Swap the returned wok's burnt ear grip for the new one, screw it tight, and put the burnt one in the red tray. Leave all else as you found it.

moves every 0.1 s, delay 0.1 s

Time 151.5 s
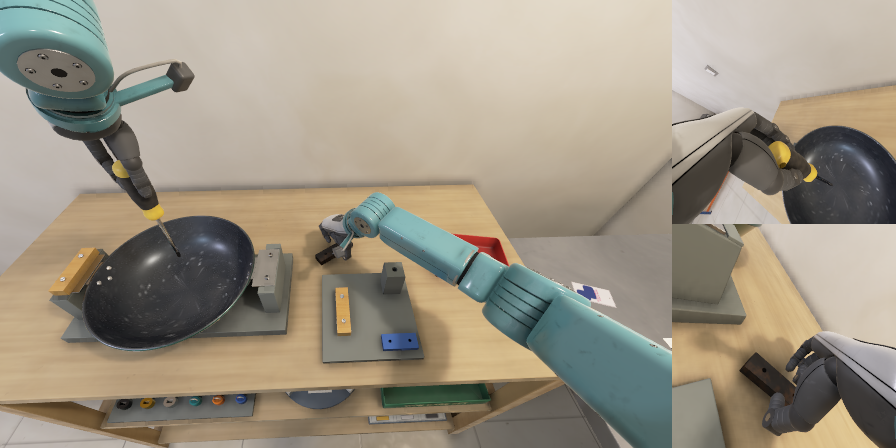C546 R499639363500600500440500580023t516521607i516574608m506544574e566583293 L427560328500600500581500442023t515474624i523436626m506437625e393498267 E497546

R503467469500484500500
R505476455499473500500
R506488445499464500500
R506497441499459500500
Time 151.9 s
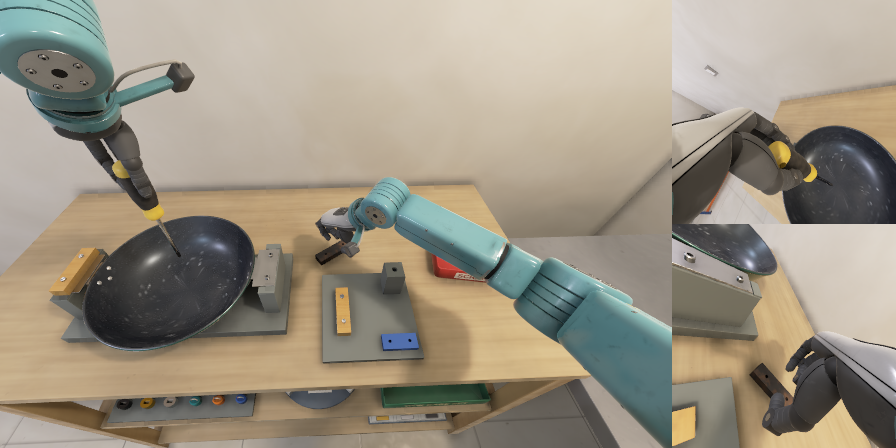C546 R500625351500600500425500566023t516521607i516574607m506544574e577581293 L427560328500600500581500442023t515474624i523436626m506437625e393498267 E497546

R505500440499458500500
R505505446499462500500
R504515457499469500500
R503522471499479500500
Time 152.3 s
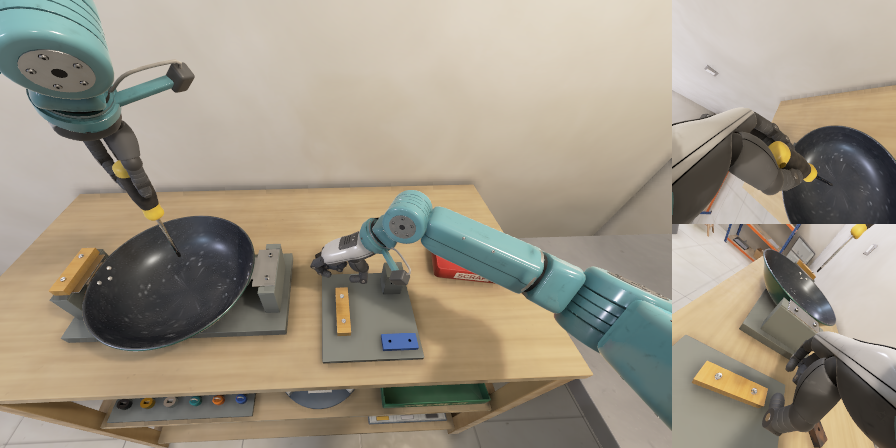C546 R503624327500600501401500515023t516521607i516574607m506544574e588580289 L427560328500600500581500442023t515474624i523436626m506437625e393498267 E497546

R501524485499490500500
R500520495499497500500
hold
R500503500
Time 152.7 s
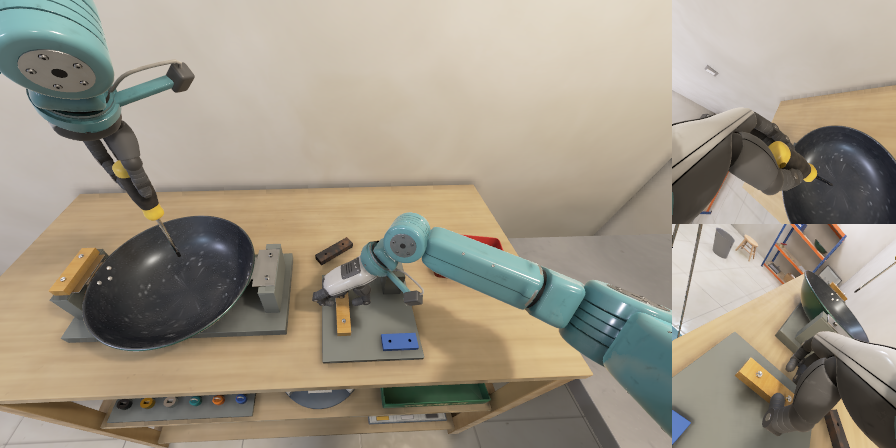C546 R504632319500600500400500496023t516521607i516574607m506544574e588584287 L427560328500600500581500442023t515474624i523436626m506437625e393498267 E497546

hold
hold
R500506500
R500512500
R500515500
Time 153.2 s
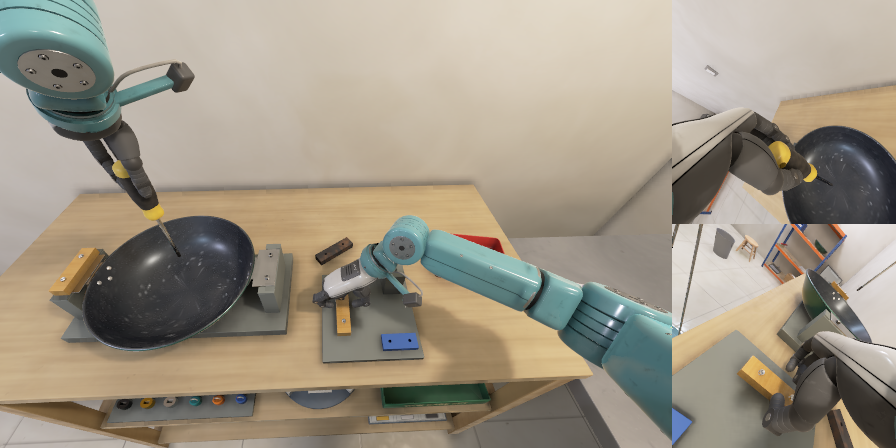C546 R504635319500600500400500496023t516521607i516574607m506544574e588584286 L427560328499600500581500442023t515474624i523436626m506437625e393498267 E497546

R500513500
R500508500
hold
hold
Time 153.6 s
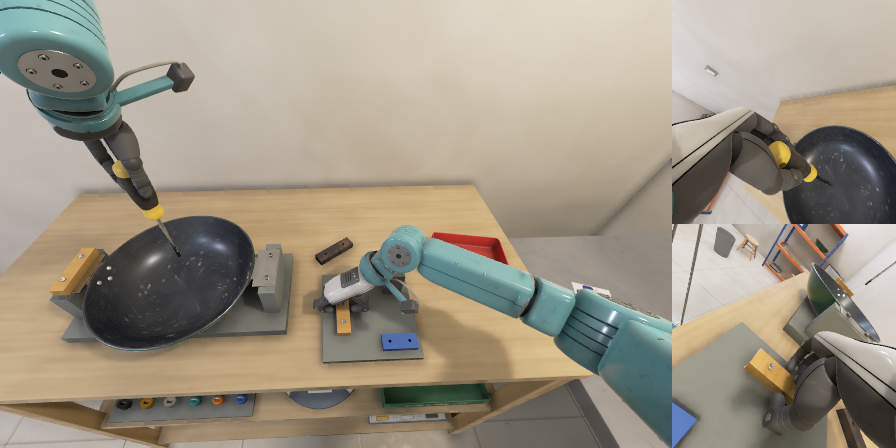C546 R503640319500600500400500495023t516521607i516574607m506544574e587586285 L427560328499600500581500442023t515474624i523436626m506437625e393498267 E497546

hold
Rt501505500i501495500
hold
Ri501495500
Ri500495500
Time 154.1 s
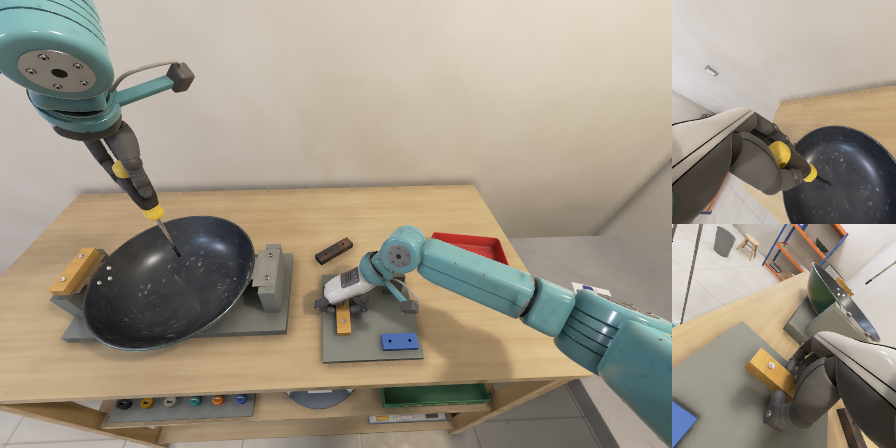C546 R504640319500600500400500495017t517525607i517569607m506544574e587586285 L427560328499600500581500442023t515474624i523436626m506437625e393498267 E497546

Rt500501500i500495500
Rt500502500i499500500
Rt500500499i500498499
Rt500504498i501495498m500500497
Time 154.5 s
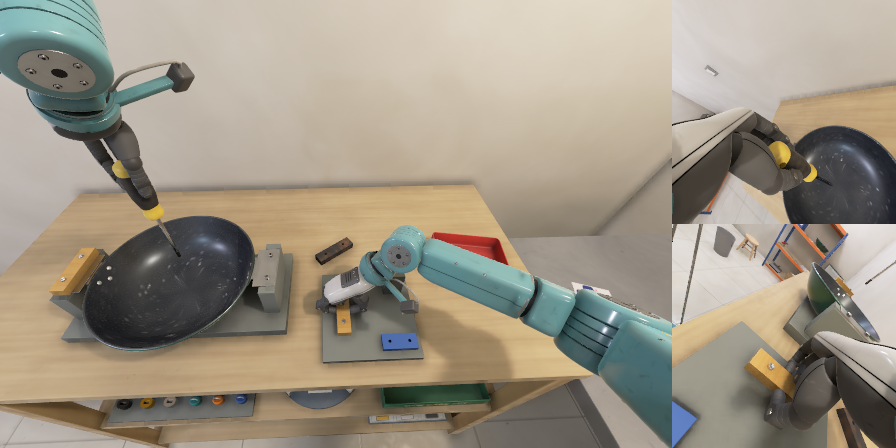C546 R504640319500600500400500495014t517526607i517566608m506544574e587586285 L427560328499600500581500442023t515474624i523436626m506437625e393498267 E497546

Rt500506497i501492496
Ri501493497m500500497
R500499500t501508498i502491497m500500497
R500497500m500500497
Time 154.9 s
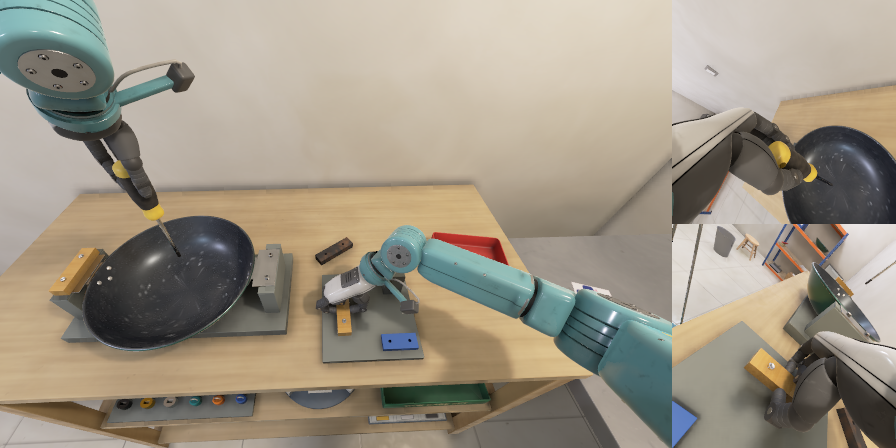C546 R504640319500600500400500496013t517527606i517565607m506544571e587586285 L427560328500600500581500442023t515474624i523436626m506437625e393498267 E497546

R500492500t501508497m500500497
R500486500i501491496m500500497
R499478500
R498471500m500500497e503487509
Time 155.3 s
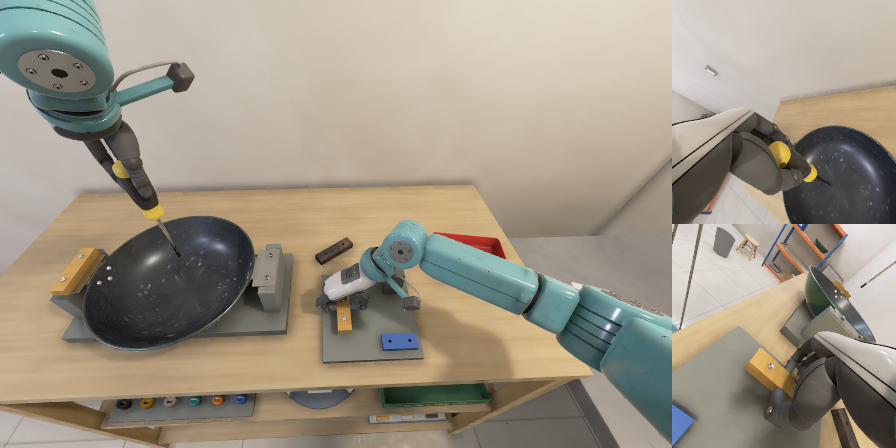C546 R504636319500600500400500496013t518527607i518565608m506544567e588585286 L427560328499600500581500442023t515474624i523436626m506437625e393498267 E497546

R493465502
R486461505
R479459508m500501498
R473461509
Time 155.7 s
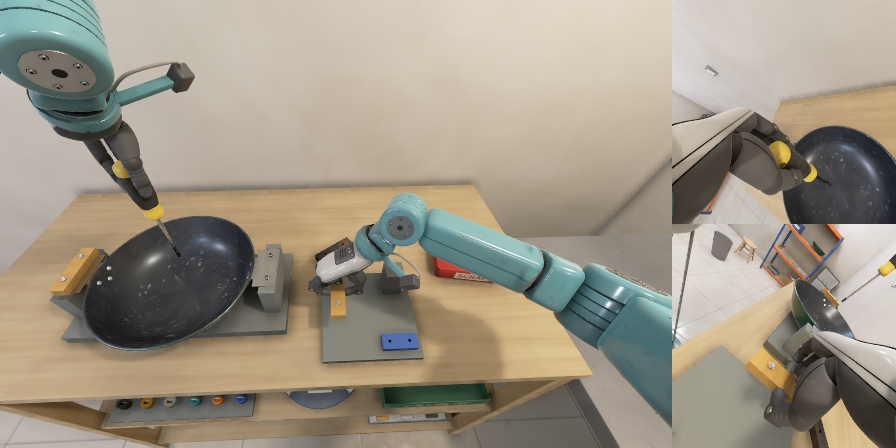C546 R499621321500600500400500495013t518527607i518565608m506544564e587579291 L427560328499600500581500442023t515474624i523436626m506437625e393498267 E497546

R467467511
R461477514
R458487515
R457496515
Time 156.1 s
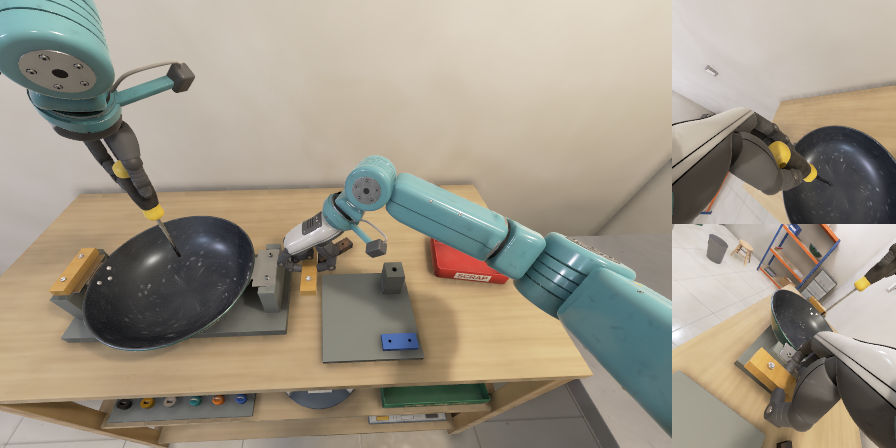C546 R487609325500600499400500495013t518527607i518565608m506545563e574573298 L427560328499600500581500442023t515474624i523436626m506437625e393498267 E497546

R460501514
R466503512
R474503509
R480503507
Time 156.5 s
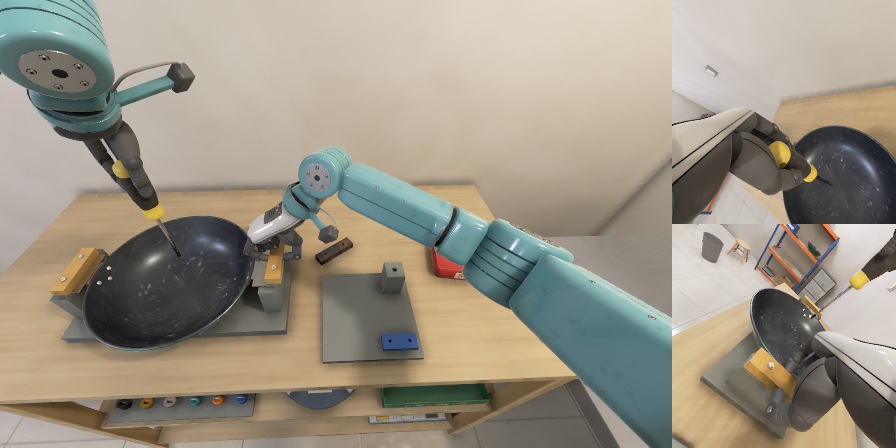C546 R469609331501600499400501495013t518527607i518565608m506545563e556570301 L427560328499600500581500442023t515474624i523436626m506437625e393498267 E497546

R487502505
hold
hold
hold
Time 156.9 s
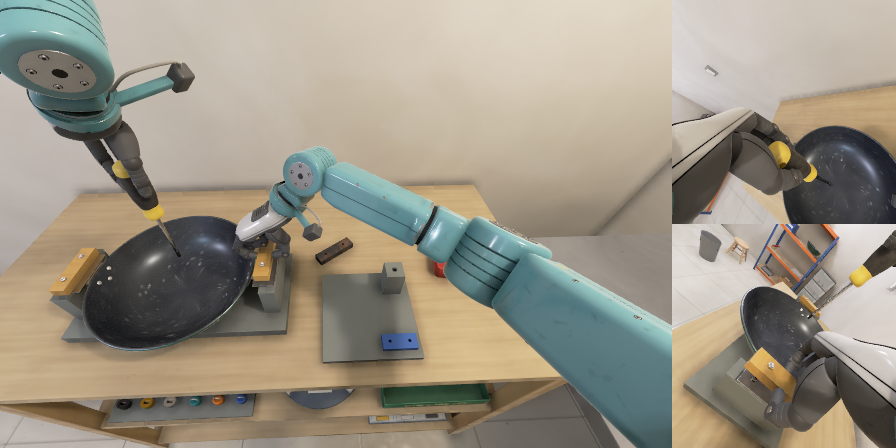C546 R465609333500600500400500495013t518527607i518565608m506545563e549569301 L427560328499600500581500442023t515474624i523436626m506437625e393498267 E497546

R500501500
R499503500501499500500
R499505500
R499506499500499500500
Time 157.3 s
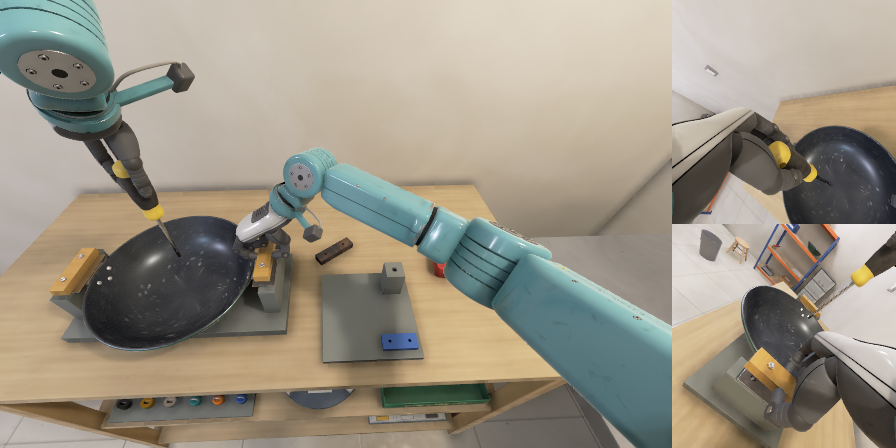C546 R464610333500600500400500495013t518527607i518565608m506545563e549569301 L427560328499600500581500442023t515474624i523436626m506437625e393498267 E497546

R500506499
R500506500
R500506501
R500505500
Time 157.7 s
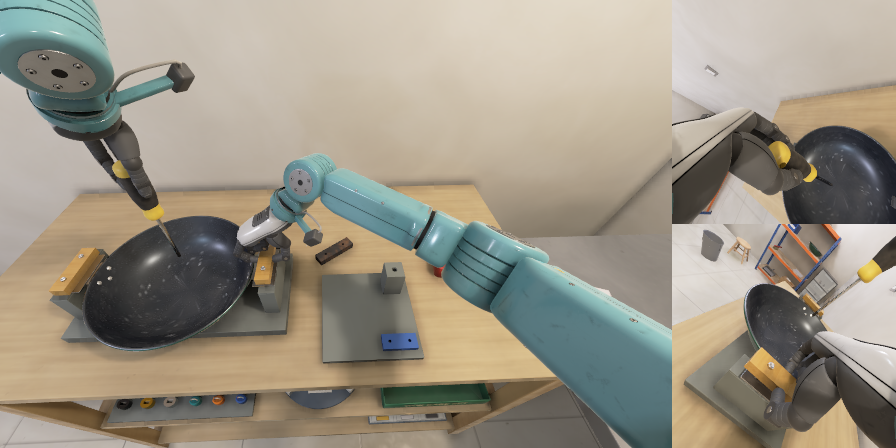C546 R464612333500600500400500494013t518527607i518565608m506545563e549570300 L427560328500600500581500442023t515474624i523436626m506437625e393498267 E497546

R500504500
R500503500
R500503500
R500504500
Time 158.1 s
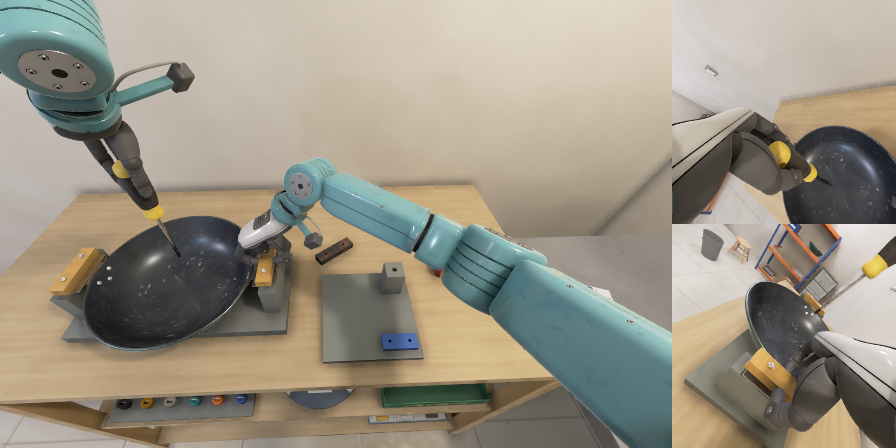C546 R464614333500600500400500494013t518527607i518565608m506545563e548571300 L427560328500600500581500442023t515474624i523436626m506437625e393498267 E497546

R500504500
R500500500
hold
hold
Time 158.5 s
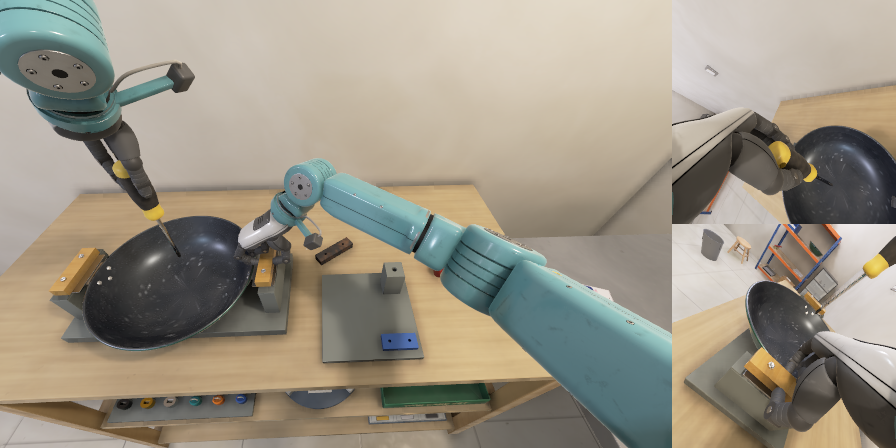C546 R464615333500600500400500494013t518527607i518565608m506545563e548571300 L427560328499600500581500442023t515474624i523436626m506437625e393498267 E497546

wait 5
R500501500
R500502500
Rt499508497
hold
hold
hold
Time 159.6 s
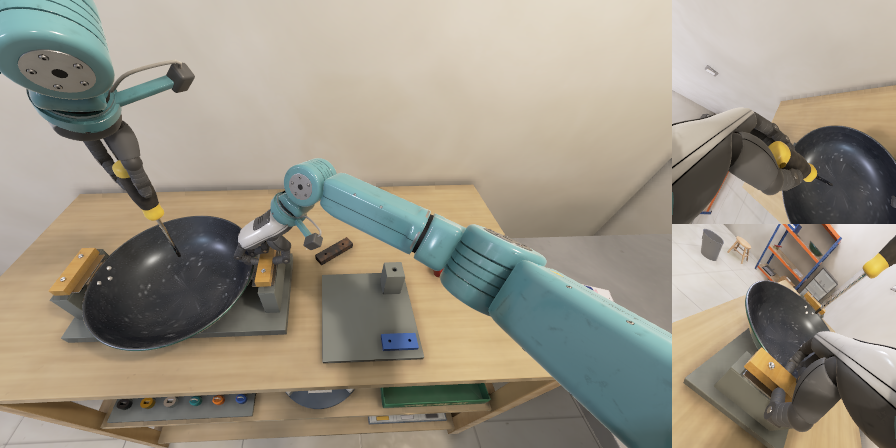C546 R464615333500600500400500494013t518527607i517565608m506545563e548571300 L427560328499600500581500442023t515474624i523436626m506437625e393498267 E497546

R501501500
hold
R501499500
R500499499
hold
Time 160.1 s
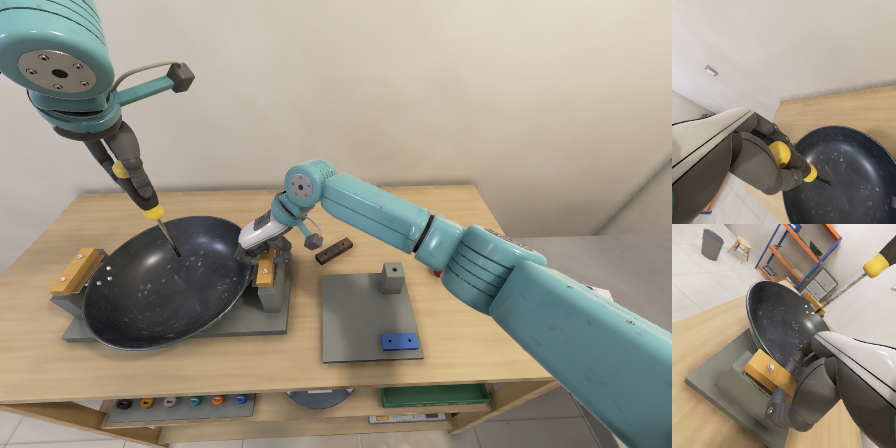C546 R464615333500600500400500494013t517527607i517565608m506545563e548571300 L427560328499600500581500442023t515474624i523436626m506437625e393498267 E497546

R499501500
R500502500
R500503500
R500503500
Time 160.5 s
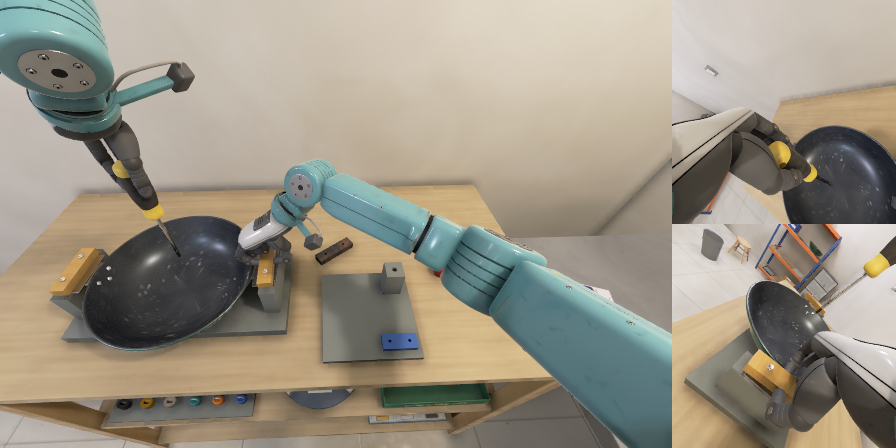C546 R464615333500600500400500494013t517527607i517565608m506545563e548571299 L427560328499600500581500442023t515474624i523436626m506437625e393498267 E497546

R500503500
R500504500
hold
R500503500
hold
R501502499
R501502499501499500500
hold
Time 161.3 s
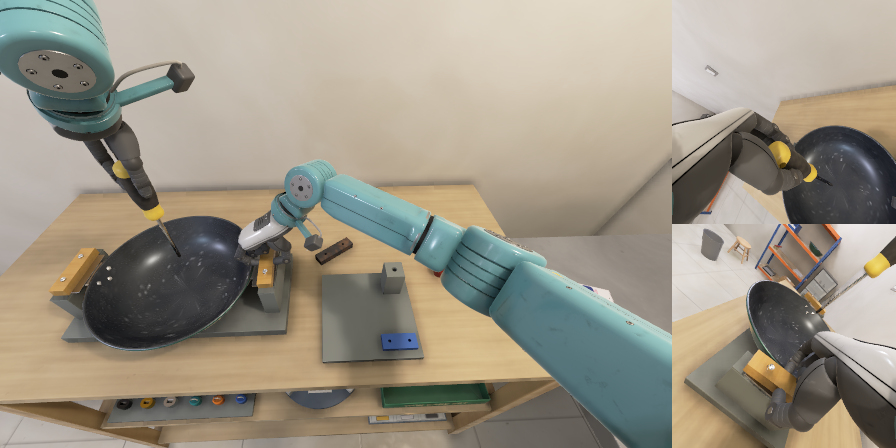C546 R464615332500600500400500494013t517527607i518565608m506545563e549571299 L427560328499600500581500442023t515474624i523436626m506437625e393498267 E497546

R500501500
R501501500
R501501499
R500500499
R499499500
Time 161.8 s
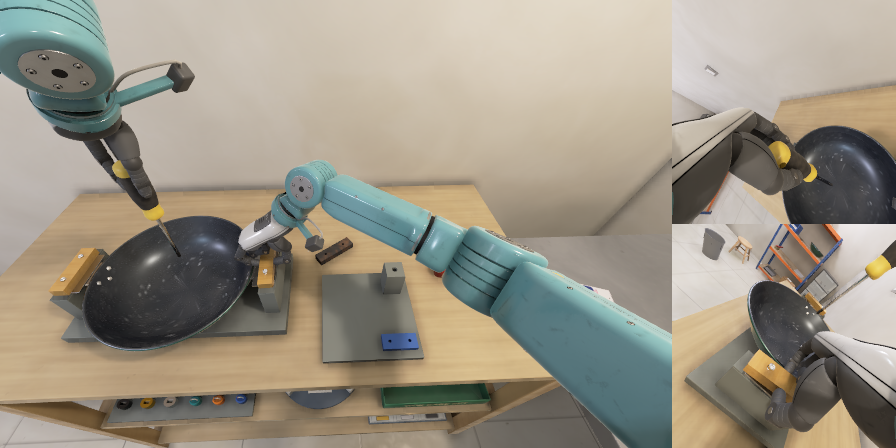C546 R464615332500600501400500493013t516527607i517565608m506545563e549571299 L427560328500600500581500442023t515474624i523436626m506437625e393498267 E497546

R499500500
R499501499
R500502499
R500503499
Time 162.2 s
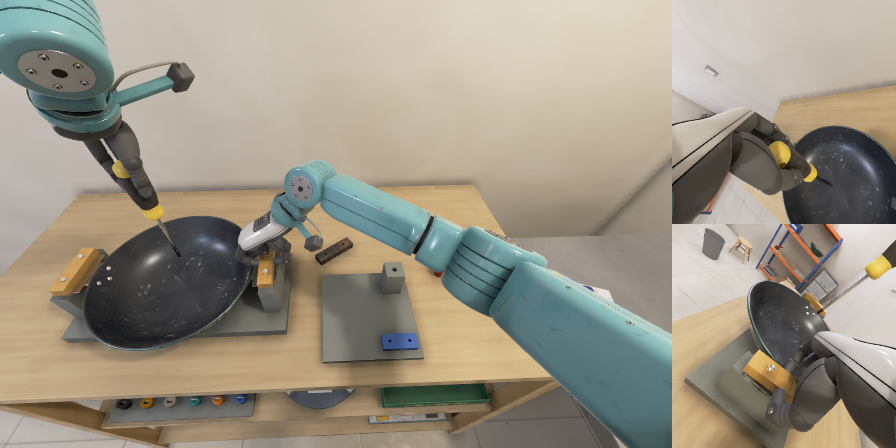C546 R464615332500600501400500493013t516527607i517565608m506545563e549571299 L427560328499600500581500442023t515474624i523436626m506437625e393498267 E497546

R500503500
R499502500
R500501501
R500500501
hold
R501499502
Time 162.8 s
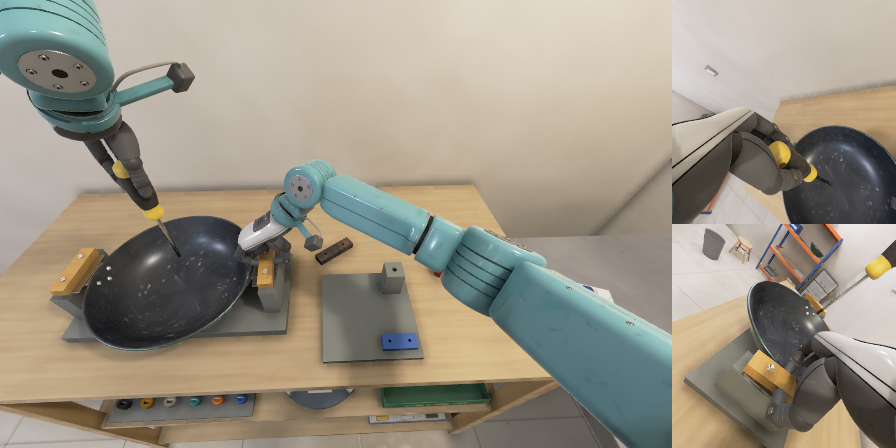C546 R464615332500600501400500493013t516527607i518565608m506545563e548571299 L427560328499600500581500442023t515474624i523436626m506437625e393498267 E497546

R502499502
R502500501
R500502500
R500503500
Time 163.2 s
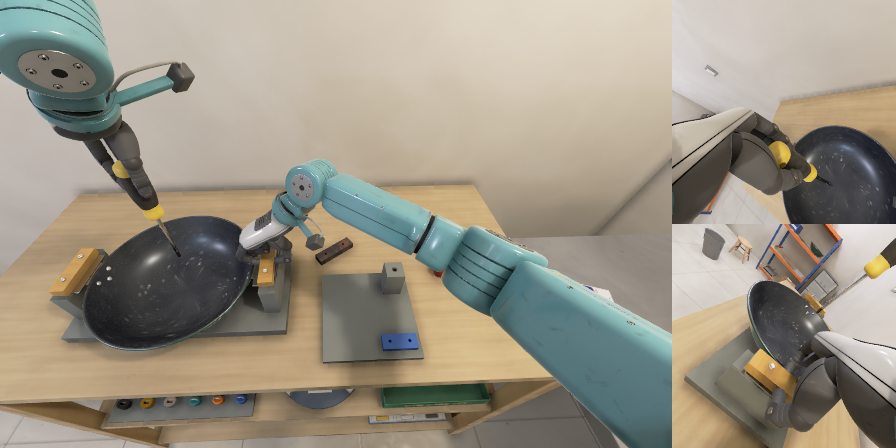C546 R465615333500600501400500493013t517527607i518565608m506545563e549571299 L427560328499600500581500442023t515474624i523436626m506437625e393498267 E497546

hold
R500502500
R500502500
R500503499
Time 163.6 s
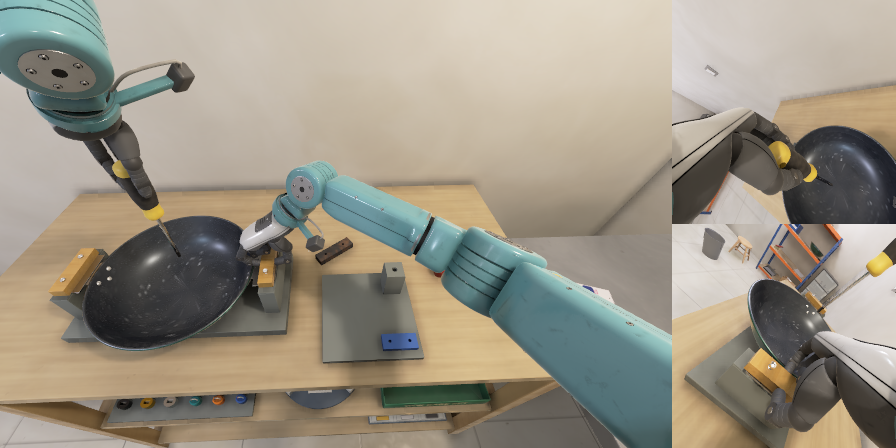C546 R465616333500600501400500493013t517527607i517565608m506545563e549572299 L427560328500600500581500442023t515474624i523436626m506437625e393498267 E497546

hold
R500503500
R500504500499501500500
hold
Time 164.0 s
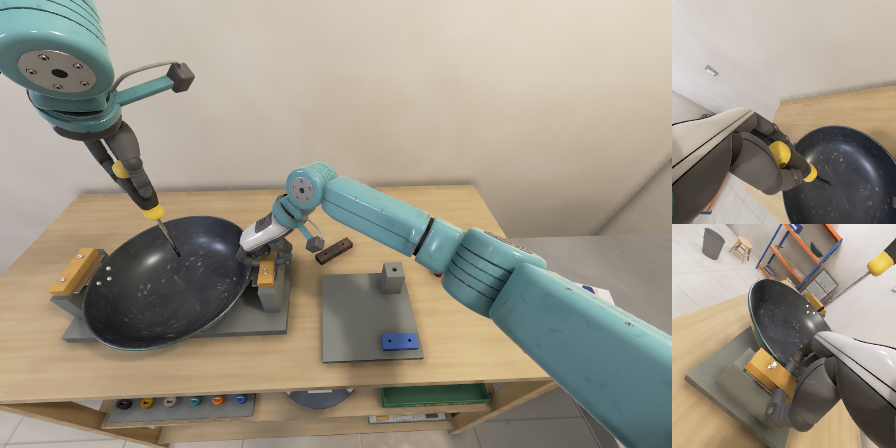C546 R464616333500600501400500493013t517527607i517565608m506545563e549572299 L427560328499600500581500442023t515474624i523436626m506437625e393498267 E497546

hold
R500503500
hold
R500500500500500500500
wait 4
Rt501507498
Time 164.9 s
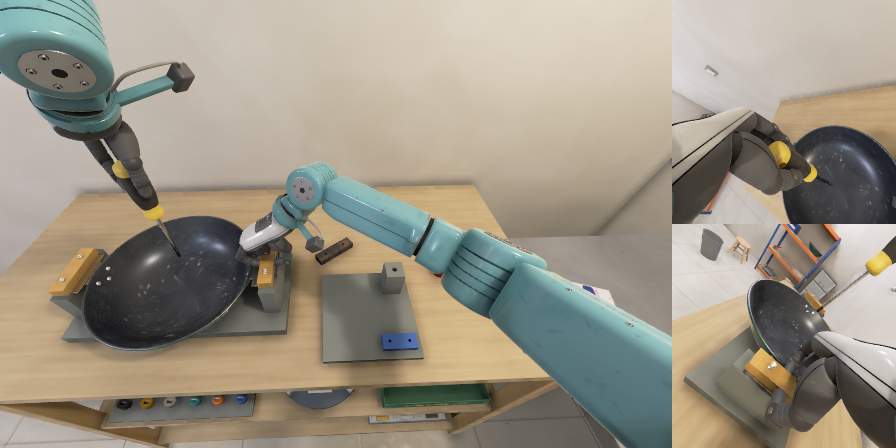C546 R464616333499600501400499494013t517527607i518565608m506545563e549572299 L427560328499600500581500442023t515474624i523436626m506437625e393498267 E497546

Rt501503499i501495498
R500500500499500499500t500499500i500500501
Ri500501500
R500498500t499498500i499502500
R500491500t499498500i499503499
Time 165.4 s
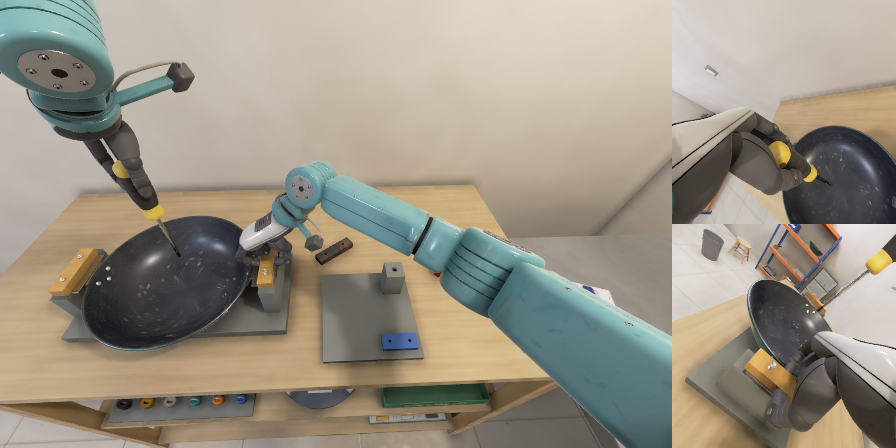C546 R464616333500600500400500494015t517526607i517566608m506545563e548572299 L427560328500600500581500442023t515474624i523436626m506437625e393498267 E497546

R501483500t499496501i499503500
R509476499500504500500t500495500i500506500m500499505
R519475497500509500500t500497499m500500506 L502500500500498500500
R536483494500517500500i500503500m500500506 L514500499500490500500
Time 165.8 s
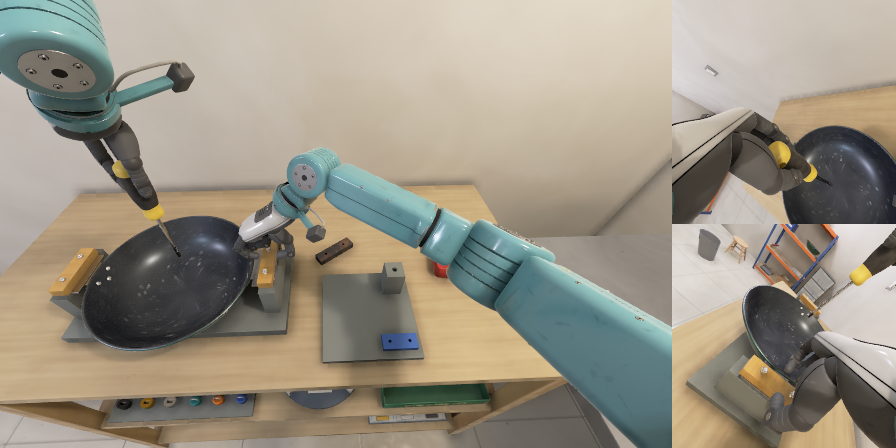C546 R466610333500600500400500496021t516522608i517570608m506544564e551570300 L427560328500600500581500442023t515474624i523436626m506437625e393498267 E497546

R549493490500523501500m500500506 L528501497500481500500
R553499489500525501500m500499505 L541501496500473500500
R546501490499523500500 L547501496500467500500e558492531
R532505493499517500500m500500502 L549502496500465500500e562496529
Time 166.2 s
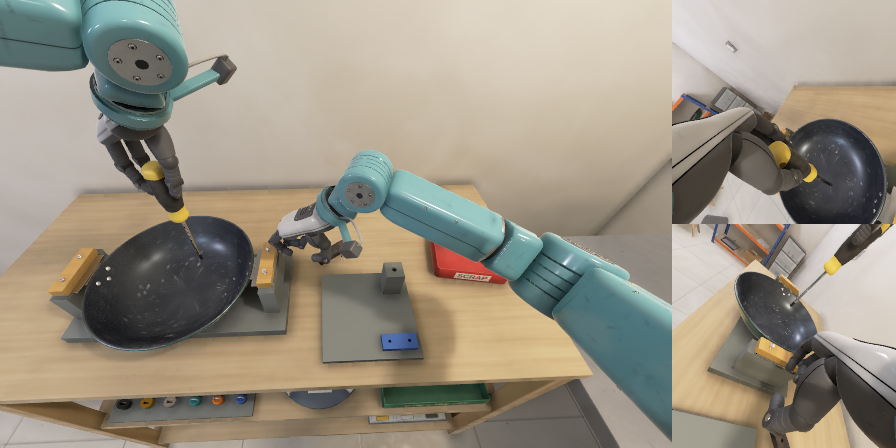C546 R486605329499600501405499530023t516521606i517573608m506543573e572574298 L440560327500600500595500469023t515474624i523436626m506437625e404495275 E497546

R521508496499511500500 L549502495500465500500
R510506498 L546505495500468500500
L539510496500472500500
R500500500500500499500 L524515498500482500500
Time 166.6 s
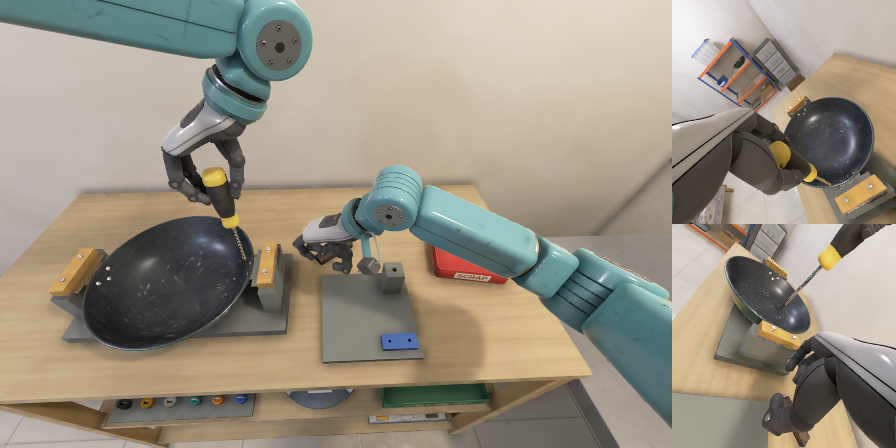C546 R494608327499600500410500543023t516521606i517573608m506544574e582577294 L460562325499600500599501517023t515474624i523436626m506437625e428496286 E497546

L511517499500492500500
L503511500500497499500
L500504500
hold
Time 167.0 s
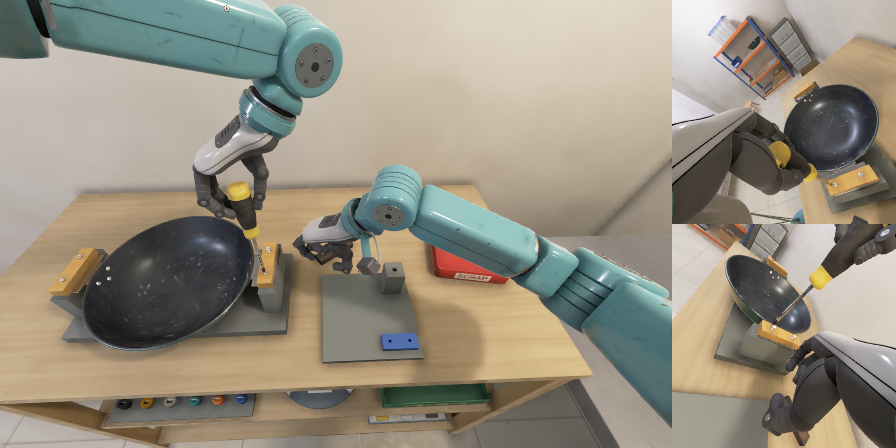C546 R494608327500600500410500543023t516521606i517573608m506544574e582576294 L465567325500600500595500530023t515474624i523436626m506437625e436501290 E497546

hold
hold
L499500503
L498501506
hold
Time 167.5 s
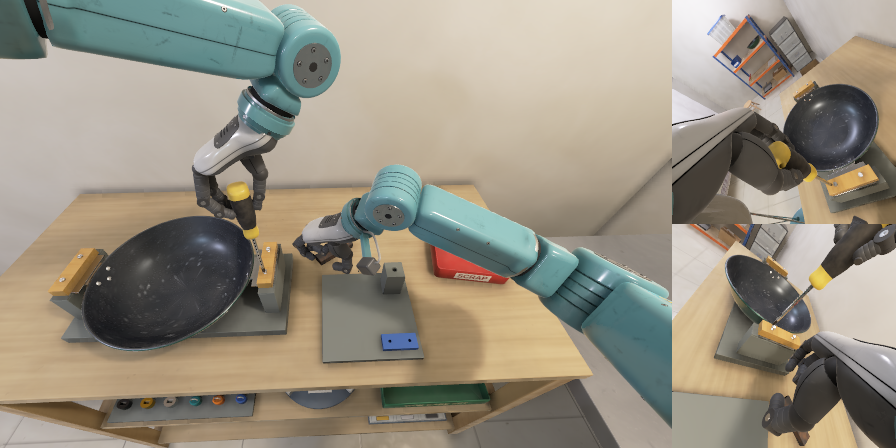C546 R494608327500600500410500543023t516521606i517573608m506544574e582576294 L464567325500600500596500529023t515474624i523436626m506437625e436501290 E497546

hold
hold
L501504500500501500500
L501507501500505500500
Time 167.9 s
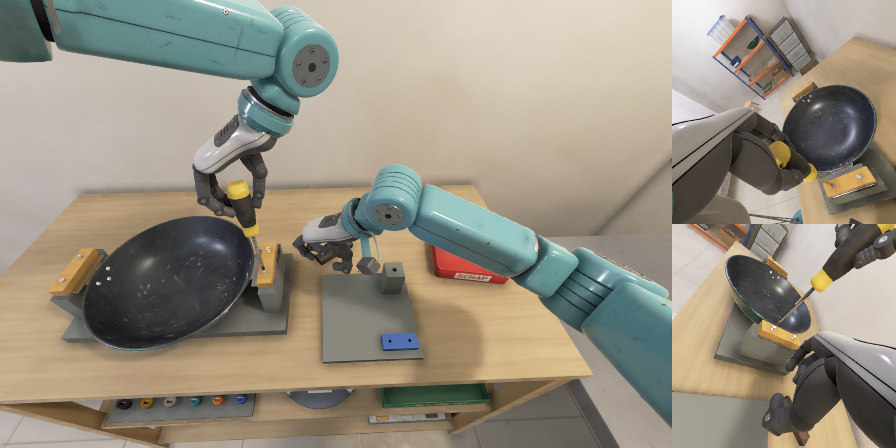C546 R494608327500600500410500543023t516521606i517573608m506544574e582576294 L464568327500600499596500529023t515474624i523436626m506437625e436501290 E497546

L502506501500525500500e495494496
L502504500500546500500e485486490
L502504499500558500500e475486488
L502504499500561500500e465490487
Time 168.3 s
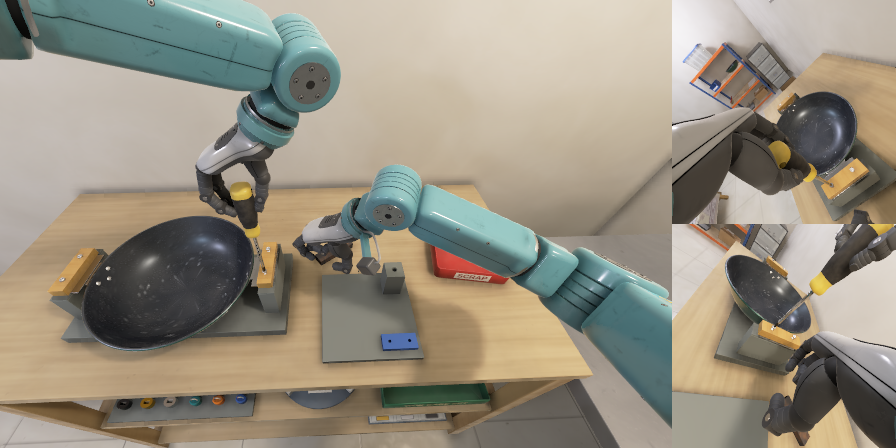C546 R494608327500600500410500543023t516521606i517573608m506544574e582576294 L464569327500600500600500506023t515474624i523436626m506438625e433499288 E497546

L502504499499562500500t502478494i499513496e458495486
L502504498499562500500e451501484
L501504497500562500500e446508482
L500504497500562500500i498512496e442515479
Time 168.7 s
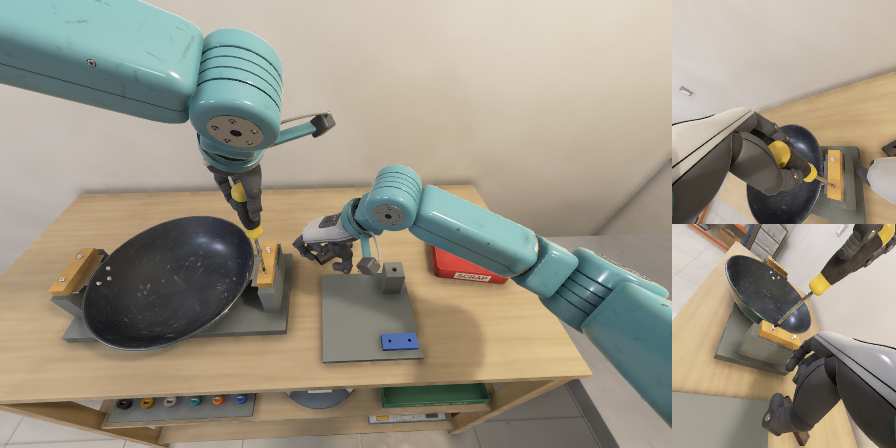C546 R494608328500600500410500543023t516521606i517573608m506544574e582576295 L465569327500600500561500421023t515474624i524436626m506438625e417496282 E497546

L499504498499560500500e446521479
L499504498499557500500e453525480
L499504499500552500500e463525484
L499504499501547500500e473523489
